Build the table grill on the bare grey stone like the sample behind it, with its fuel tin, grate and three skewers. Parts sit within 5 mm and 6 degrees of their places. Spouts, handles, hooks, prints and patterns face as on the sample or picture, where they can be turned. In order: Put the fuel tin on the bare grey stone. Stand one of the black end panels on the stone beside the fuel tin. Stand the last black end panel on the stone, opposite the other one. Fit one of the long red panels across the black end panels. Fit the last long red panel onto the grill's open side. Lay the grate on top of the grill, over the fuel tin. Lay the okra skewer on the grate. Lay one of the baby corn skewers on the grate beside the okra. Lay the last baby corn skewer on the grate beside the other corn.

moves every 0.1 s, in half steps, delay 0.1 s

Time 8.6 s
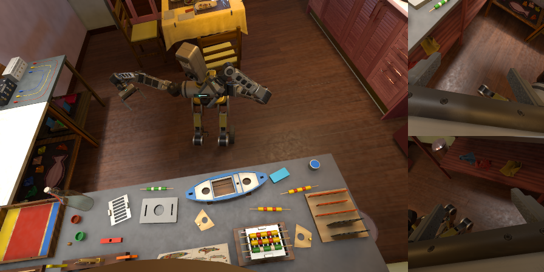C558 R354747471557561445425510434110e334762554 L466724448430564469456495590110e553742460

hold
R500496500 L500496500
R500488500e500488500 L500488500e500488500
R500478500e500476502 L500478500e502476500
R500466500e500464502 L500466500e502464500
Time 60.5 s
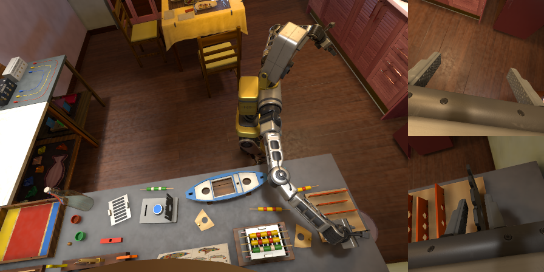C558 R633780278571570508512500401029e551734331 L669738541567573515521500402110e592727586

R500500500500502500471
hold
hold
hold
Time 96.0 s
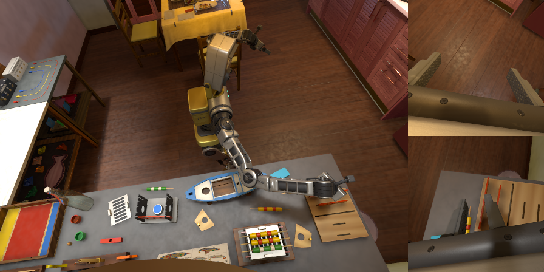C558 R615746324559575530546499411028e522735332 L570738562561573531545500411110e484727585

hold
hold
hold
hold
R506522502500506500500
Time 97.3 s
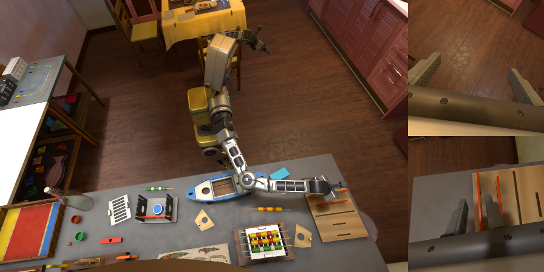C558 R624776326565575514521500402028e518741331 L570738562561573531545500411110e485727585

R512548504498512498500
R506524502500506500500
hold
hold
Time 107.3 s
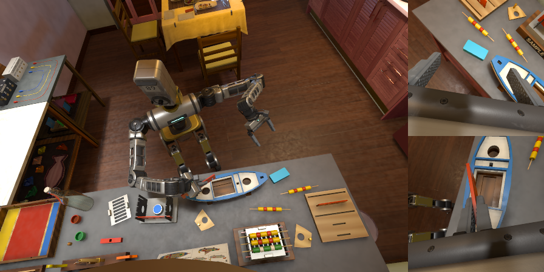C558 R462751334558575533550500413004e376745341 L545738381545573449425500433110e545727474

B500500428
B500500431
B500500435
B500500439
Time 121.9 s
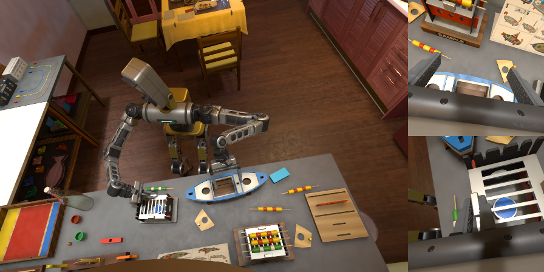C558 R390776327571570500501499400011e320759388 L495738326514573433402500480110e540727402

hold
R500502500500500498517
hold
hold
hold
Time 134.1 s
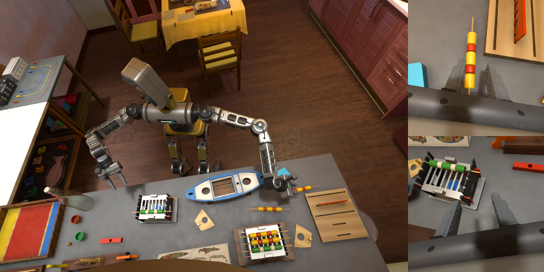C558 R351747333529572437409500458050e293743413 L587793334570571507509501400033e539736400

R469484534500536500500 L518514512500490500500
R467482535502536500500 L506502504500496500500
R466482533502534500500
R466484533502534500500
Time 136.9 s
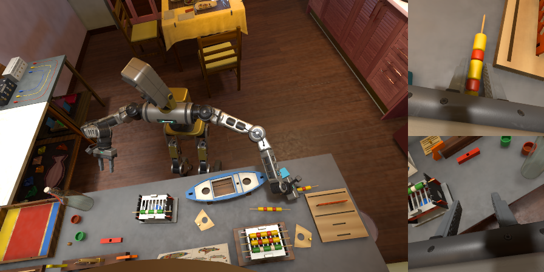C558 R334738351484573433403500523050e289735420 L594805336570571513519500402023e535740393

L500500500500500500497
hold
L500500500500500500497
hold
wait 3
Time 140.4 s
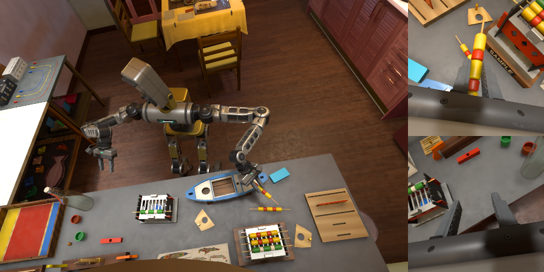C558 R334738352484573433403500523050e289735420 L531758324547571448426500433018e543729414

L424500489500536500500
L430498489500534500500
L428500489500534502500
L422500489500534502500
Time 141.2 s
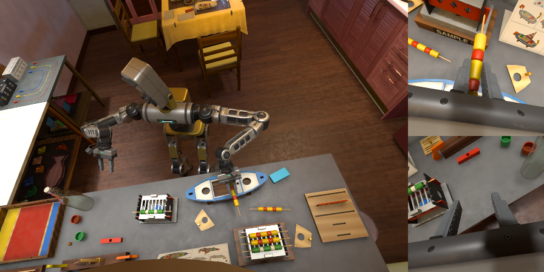C558 R334738351484573433403500523050e289735420 L498758319514571431402500480018e542730407

Re498500500 L418500491500536500500e490496470
L418498491500536500500
L420498493498536502500
L422502493500536502500
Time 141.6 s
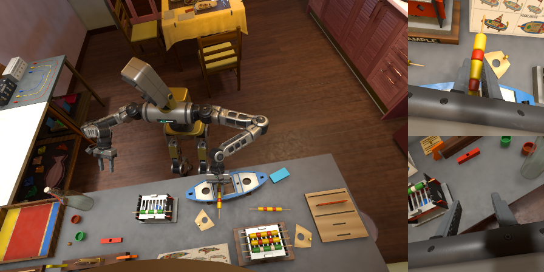C558 R334738351484573433403500523050e289735420 L479758317495571430400500508018e539730400

L424500493500536500500
Re500498500 L426498493500534500500e483498464
L426498495500534500500e481498462
R500500500 L424498497500534500500e477500460
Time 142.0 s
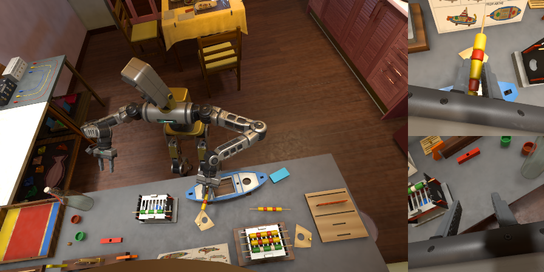C558 R334738351484573433403500523050e289735420 L463758316476571434406500534018e536730393

L422500495500534500500e477500458
L422500495500536500500e473500456
L420500495500536502500e469502456
L420500497500536502500e467502456
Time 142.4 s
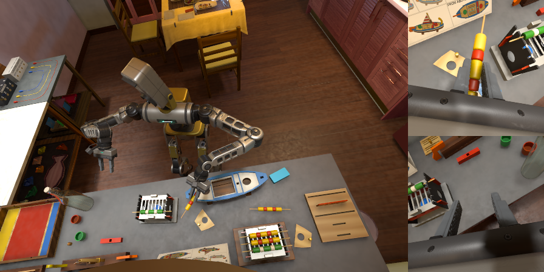C558 R334738351484573433403500523050e289735420 L446758315460571442418500557018e530730384

L422500497498536500500
L422498497498536500500
L422498497500536500500
L422500497500536500500
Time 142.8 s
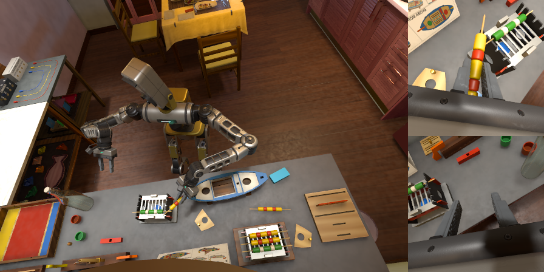C558 R334738351484573433403500523050e289735420 L428758314445571455437500578018e522731374

L422500499500536500500
L424500499500536500500
L424500499500536500500
L424500499500536500500
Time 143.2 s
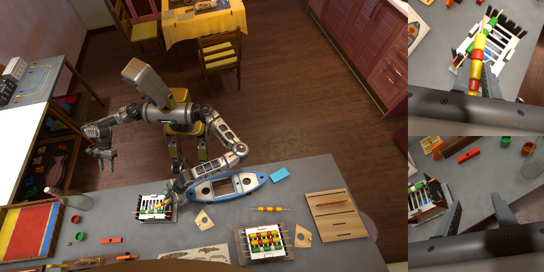C558 R334738351484573433403500523050e289735420 L411758313435571472460500592018e510732364

L424498499500536502500
L426500499498536502500
L428506499498536500500
L434512499498532500500
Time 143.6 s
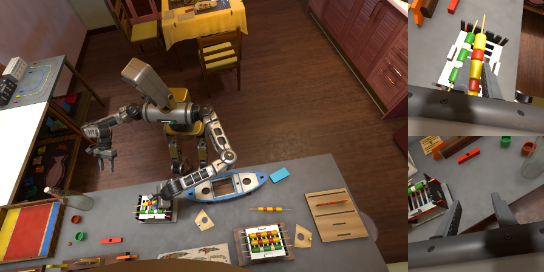C558 R334738351484573433403500523050e289735420 L395758313430571491487500599018e495734357

L458526499500520500500
L486536498500508500500
L500524500
L500508500
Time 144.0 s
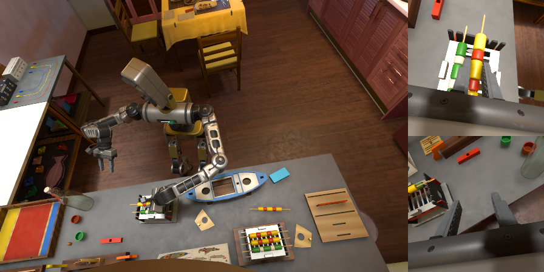C558 R334738351484573433403500523050e289735420 L387764313429571500500500600018e484737354

hold
hold
L502514498
L502530498
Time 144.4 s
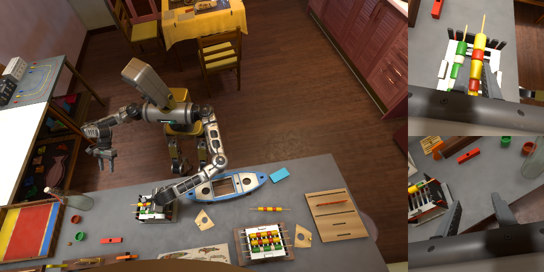C558 R334738351484573433403500523050e289735420 L387765313429570500500500600018e484738354

L500536498
L500530500
L500526500498500498500
L500524500
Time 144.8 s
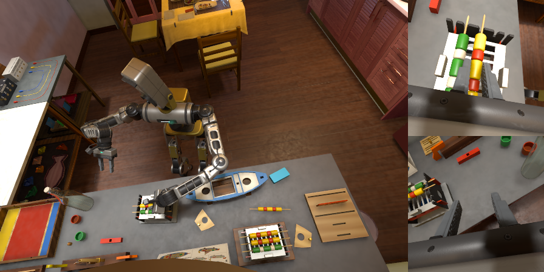C558 R334738351484573433403500523050e289735420 L387772313429571500500500600018e484741354

L500514500500500500500
hold
hold
hold
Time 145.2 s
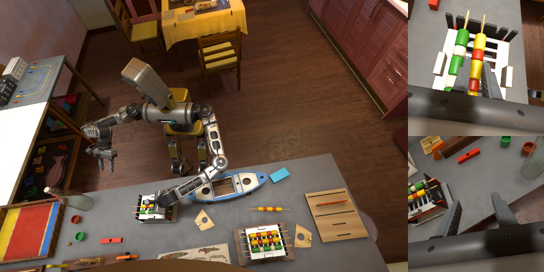C558 R334738351484573433403500523050e289735420 L387774312429571500500500600018e484743355

L500500502500500500505
hold
hold
L500496500
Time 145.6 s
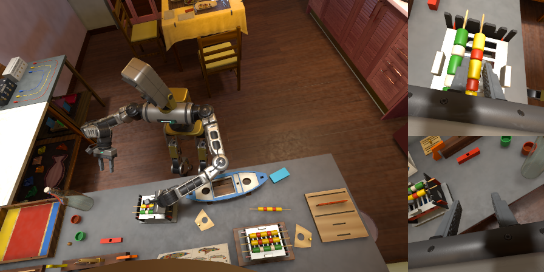C558 R334738352484573433403500523050e289735420 L387774313429571500500500600023e484743355

L500480500e502484498
L500460498e504472498
L500446500
L502442500500498500500
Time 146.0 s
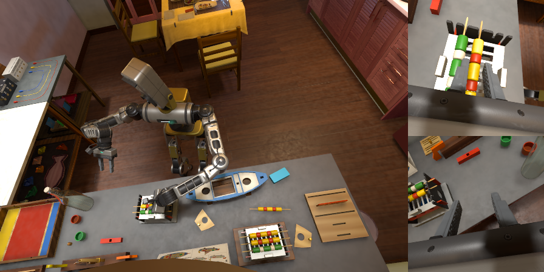C558 R334738351484573433403500523050e289735420 L387768313429571499500501600023e485740354

L512444500500492500500
L528456498500486500500
L546476495500476500500
L558492493500468500503
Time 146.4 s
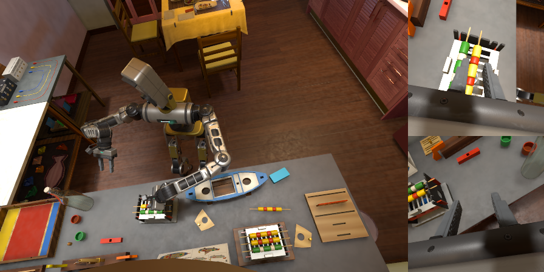C558 R334738351484573433403500523050e289735420 L391758312429571494492501600023e488734354

L564500493500464500500
L566500493500464500500
L568500491500464500500
L568500491500464500500
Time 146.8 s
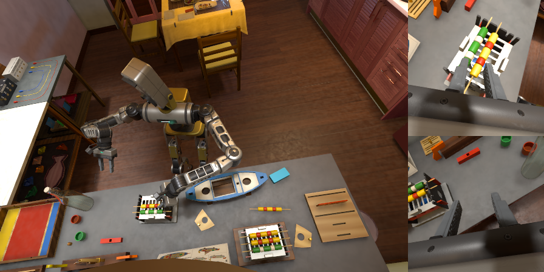C558 R334738351484573433403500523050e289735420 L405757311434571475465501594026e502732359

L566500493502462500500
L566502493502462500500
L568502493500464500500
L570500493500464500503
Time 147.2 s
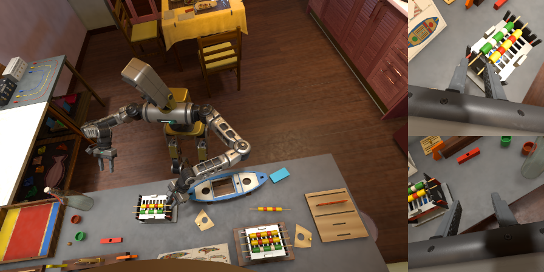C558 R334738351484573433403500523050e289735420 L420757309443571458440501580026e513730366

L570500495500464500500
L568500495500464500500
L568500493500464500500
L568500495500464500500
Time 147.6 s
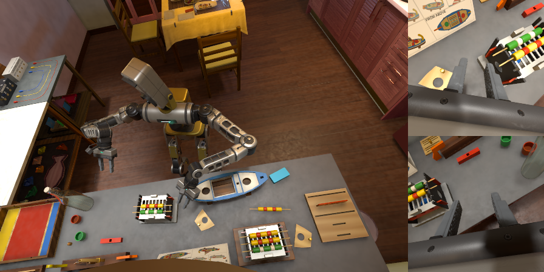C558 R334738351484573433403500523050e289735420 L436757308457570444421501561029e521730373

L568500495502464500500e524494526
L568500495502464500503e524492526
L568500495500464500500e520494524
L570502497500464500500
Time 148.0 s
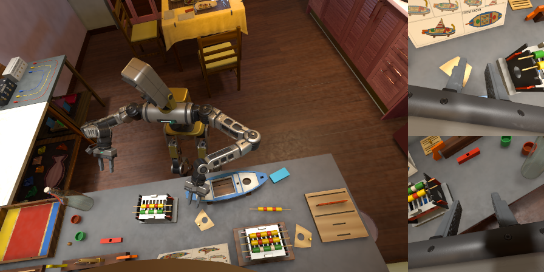C558 R334738351484573433403500523050e289735420 L451757307473571434407500537032e526729379

L570500497500464500500
L570500497500464500500
L570500499500462500500
L570500499500462500500
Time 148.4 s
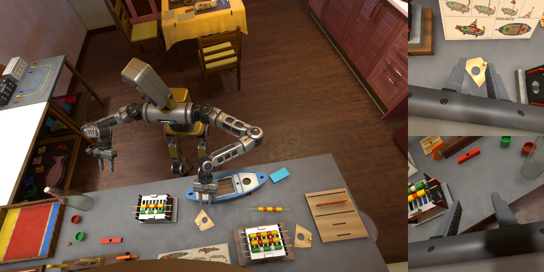C558 R334738351484573433403500523050e289736420 L466757307492570429401500511032e530729383

L572500499500464498500
L572500499502464498500
L572500499500464500500
L570500499500464500500
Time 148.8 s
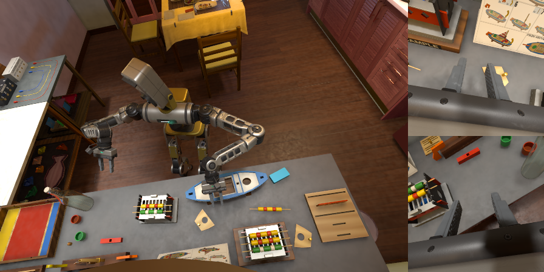C558 R334738351484573433403500523050e289736420 L482757307512571430401500483032e532729387

L568502501500464500500
L566502501500464500500
L568500501500464500500e504496508
L570500503500464500500e500490504
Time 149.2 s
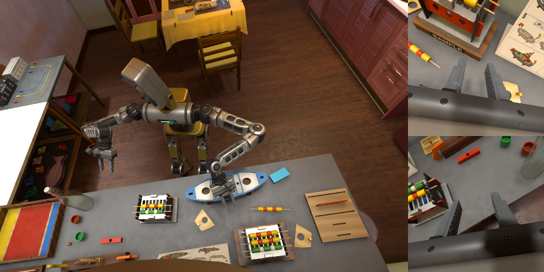C558 R334738351484573433403500523050e289736420 L497757307530571436410500457032e534730389

L570500503500464500500
L570500503500464500500
L570500503500462500500
L568500503500462500500
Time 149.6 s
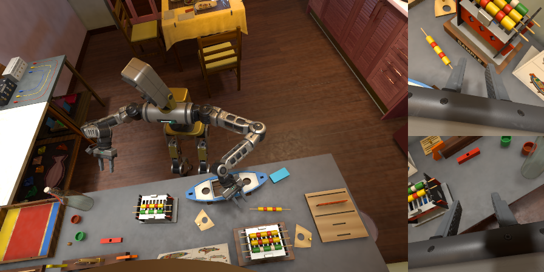C558 R334738351484573433403500523050e289735420 L512757308546571447425499434032e535729390

L568500503500464500500
L568500505500464500500
L568500505500464500500
L566500503500464498500
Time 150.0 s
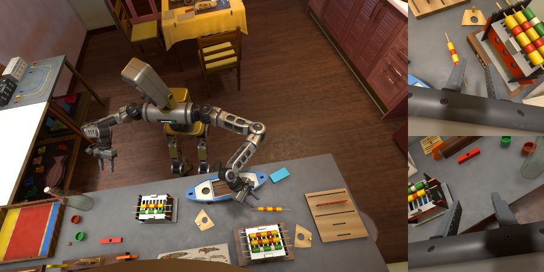C558 R334738351484573433403500523050e289735420 L527757309559571462446499416032e534729390

L564502505502464498500
L562504505500466500500
L564512505500466500500
L564526505500464500500
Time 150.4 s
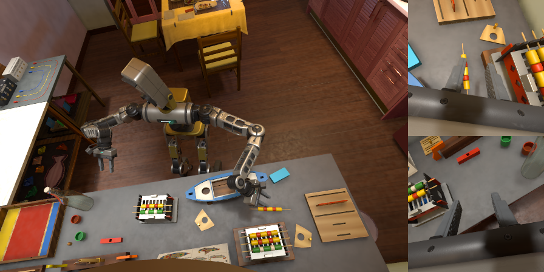C558 R334738351484573433403500523050e289735420 L541758310567571479471500404032e533729387

L560550505500466500500
L554572503500470500500
L534590501500480500500
L514600502e494520490
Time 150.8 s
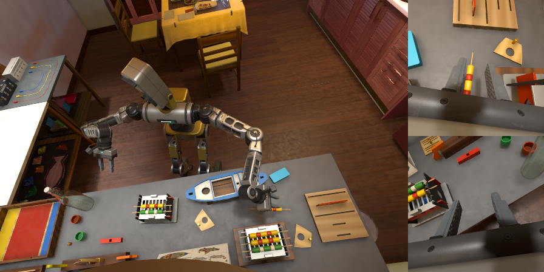C558 R334738351484573433403500523050e289735420 L554771311570571496495500400032e531732384

L504602500500498500500
L502596500
L498576500
L498550500
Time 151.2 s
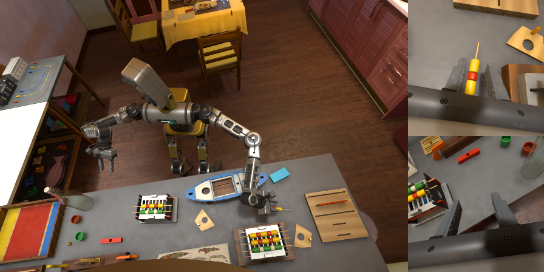C558 R334738351484573433403500523050e289735420 L555792311570571498497500400032e529737382

L500524500
L500508500
hold
hold
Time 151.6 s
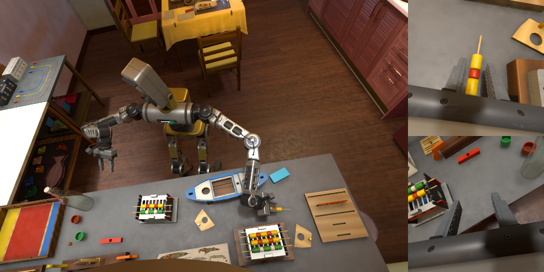C558 R334738351484573433403500523050e289735420 L555797311570571498497500400032e528740381

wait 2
L510506496
L520516494500500498500
L522524496
L518528498
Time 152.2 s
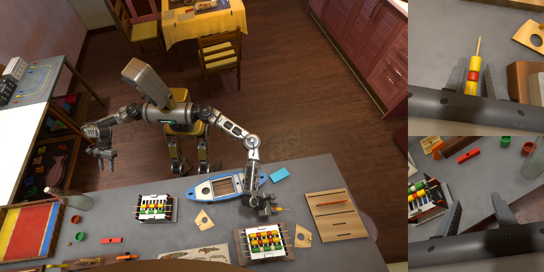C558 R334738351484573433403500523050e289735420 L557799310571571498497500400032e527740380

L514526500
L508522500
hold
hold
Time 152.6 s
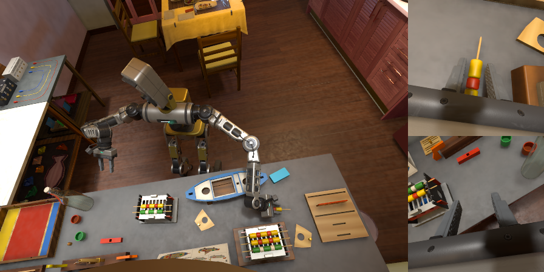C558 R334738351484573433403500523050e289735420 L560804310571570498497500400032e526743380

L500500498
L500500500498500500497
L500500500
L500500500500500500497
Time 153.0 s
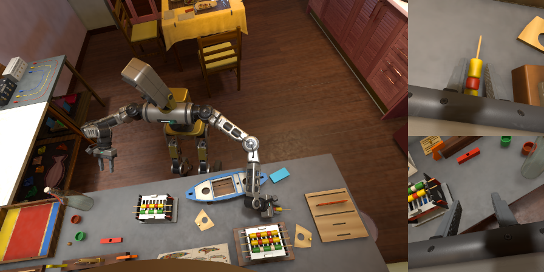C558 R334738351484573433403500523050e289735420 L560804310571570497497500400029e526743380

hold
L500500500500500500497
hold
L500500500500500500497
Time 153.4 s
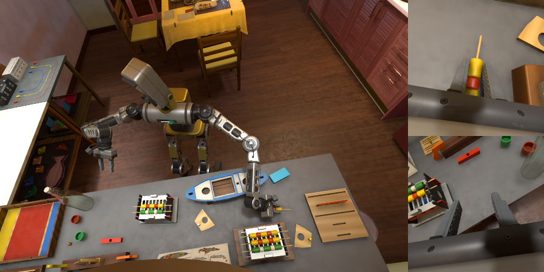C558 R334738351484573433403500523050e289735420 L560805310571570497497499400023e526743380

L500500500
L500500500500500500497
hold
hold
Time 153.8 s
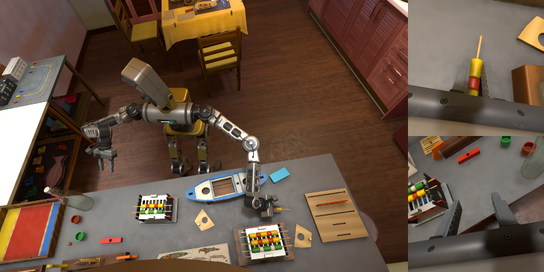C558 R334738351484573433403500523050e289735420 L560804310571570497497499400019e526743380

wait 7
L498478500
L492454500
L468440498
L442436499
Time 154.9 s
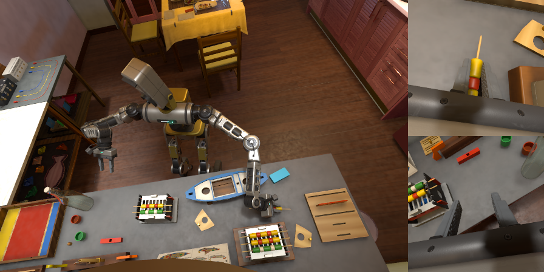C558 R334738351484573433403500523050e289735420 L559800310571570497497499400019e527741381

L424436499
L416436499
L412438497
L412440497
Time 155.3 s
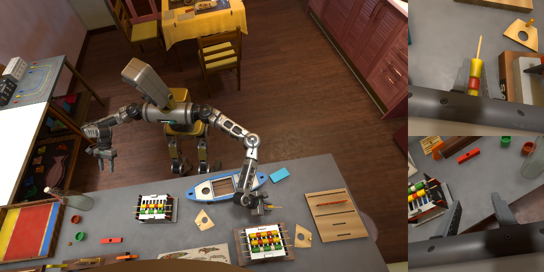C558 R334738351484573433403500523050e289735420 L544786310571570497496499400019e527737380

L412442499502502500500
L410442501502506500500e476476472
L410442501500510500500e478462474
Re500496502 L410444501500516500500e476450478
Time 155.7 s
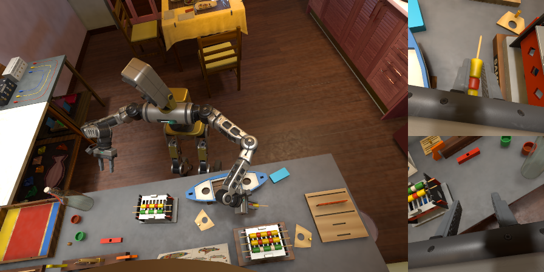C558 R334738351484573433403500523050e289736420 L525773309571570496494500400019e522733374

L408448503500522500500e478446482
Re502504496 L408452505500528500500e478442486
L412456505500534502500e478436492
L416460507502536500500e480438498
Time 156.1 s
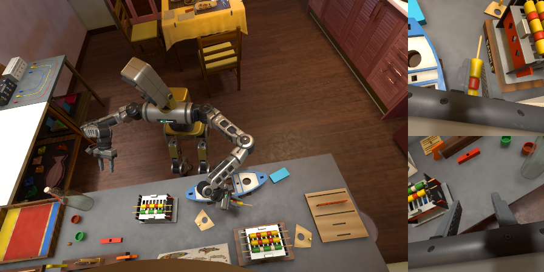C558 R334738351484573433403500523050e289735420 L505761310570570484478499402019e517722370

L424464509502536500500e480442500
L430470509500536500500e484448504
L436474509500536502500e488458506
L438478509502536502500e492472506
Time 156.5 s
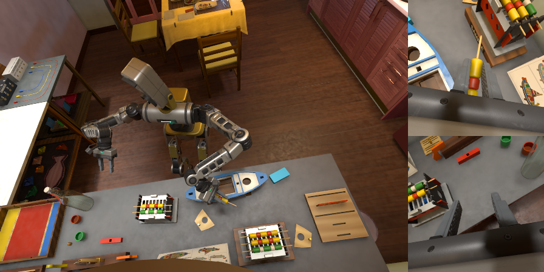C558 R334738351484573433403500523050e289736419 L487753312563570466452500412019e513709370

L440480509502536500500e494482504
L442480507500536500500
L442480509500536500500
L442480511500536500500
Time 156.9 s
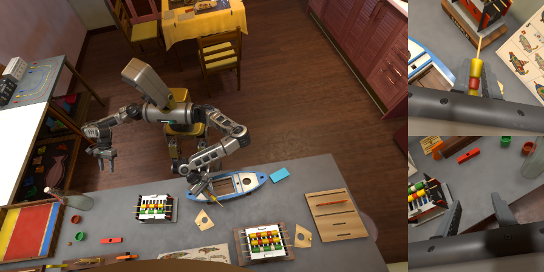C558 R334738351484573433403500523050e289736419 L474748313551570450430500429019e512704371

L442480511500538500500
L442480509500538500500
L442480511500536500500
L440480511500536502500
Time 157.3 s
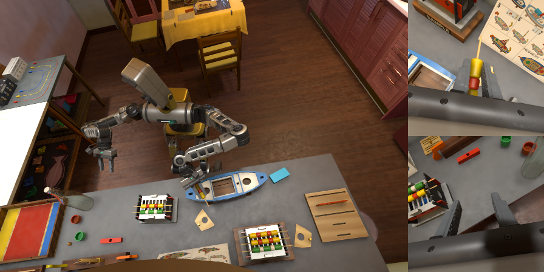C558 R334738351484573433403500523050e289736419 L462744316535570438413500451019e511702371

L440480511500536500500e496484504
L442480513500536500500e494488502
L440480513500536500500e496500496
L440480513502536500500
